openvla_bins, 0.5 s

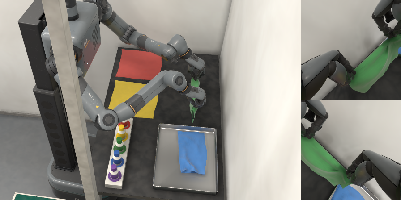R 220 21 1773, 5 68 73, 100 -8 0, 0, tips 15 40 121, 23 46 123, 6 47 120, -14 43 56. L 236 -115 1898, 5 69 73, -97 -15 21, 0, tips 15 -39 121, 23 -45 123, 6 -46 121, -14 -43 56. Base. Camera 1492, 2 -68 -74

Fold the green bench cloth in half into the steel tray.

142 163 86 126 145 112 0 128 128 128 128 128 128 128 128 128 128 128 128 142 163 86 127 145 113 0 128 128 128 128 128 128 128 128 128 128 128 128 128 128 128
